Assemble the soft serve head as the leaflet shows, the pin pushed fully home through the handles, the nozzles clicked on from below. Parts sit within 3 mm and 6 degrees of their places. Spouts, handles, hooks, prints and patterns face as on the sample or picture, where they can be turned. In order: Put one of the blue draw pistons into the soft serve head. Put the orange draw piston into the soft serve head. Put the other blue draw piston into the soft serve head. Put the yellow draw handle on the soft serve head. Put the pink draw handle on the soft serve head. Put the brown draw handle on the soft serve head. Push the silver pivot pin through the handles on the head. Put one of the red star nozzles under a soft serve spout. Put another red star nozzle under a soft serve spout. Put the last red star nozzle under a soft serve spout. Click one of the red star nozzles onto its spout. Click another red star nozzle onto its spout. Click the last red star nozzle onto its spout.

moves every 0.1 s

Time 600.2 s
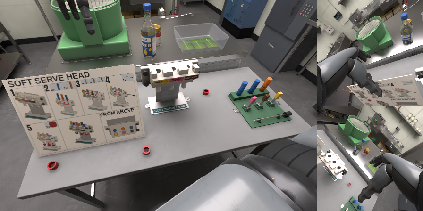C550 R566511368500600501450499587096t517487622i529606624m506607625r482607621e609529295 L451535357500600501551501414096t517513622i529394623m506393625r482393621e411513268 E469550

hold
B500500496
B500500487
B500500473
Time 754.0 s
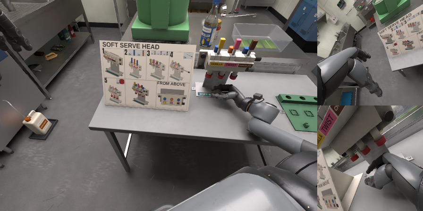C550 R568623379407528524525498597005t517532624i525561625m506544575r487540566e616580262 L425538319496600494522495403096t517513622i529394623m506393625r482393621e379522233 E476550

hold
hold
R500500502
R500500506
R500500511
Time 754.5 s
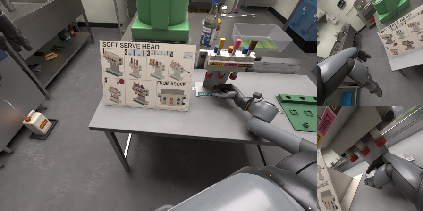C550 R568623381407528524525498597005t516532624i525561625m506544575r487540566e616580263 L425538319496600494522495403096t517513622i529394623m506393625r482393621e379522234 E476550

R501500516
R501499520
R501497520
R501494514
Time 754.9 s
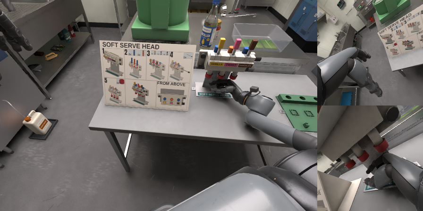C550 R569622389407527524525498597005t516532624i525561625m506544575r487540567e615580271 L425538319496600494522495403096t517513622i529394623m506393625r482393621e379522233 E476550

R500492506
R499490501
R499489500
R499490500
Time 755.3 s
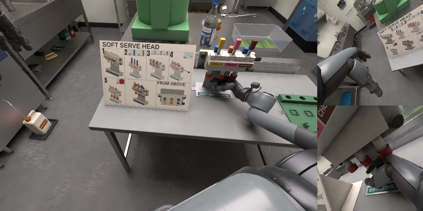C550 R569618390407527525525499597005t516532624i525561625m506544575r487540567e615578272 L425538319496600494522495403096t517513622i529394623m506393625r482393621e379521233 E476550

R498488500
R498486501
R498484501
R498483500
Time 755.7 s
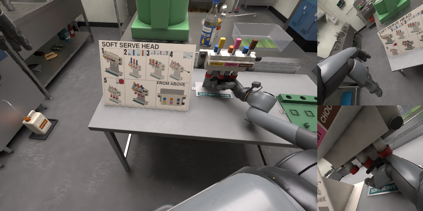C550 R568617389406524525526500597005t516532624i525561625m506544575r487540567e615578269 L425538318496600494522495403096t517513622i529394623m506393625r482393621e379521233 E476550

R499483501
hold
Ri500500499
hold
hold
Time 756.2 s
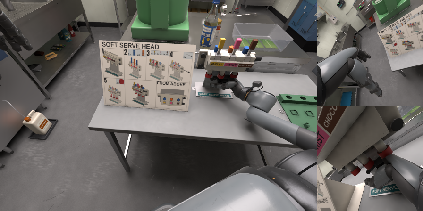C550 R568616389406523526526500596004t516532624i525561624m506544575r487540567e615578269 L425538318496600494522495403096t517513622i529394623m506393625r482393621e379521233 E476550

R500491500
R500495500
R501504500
R501512500i500500501
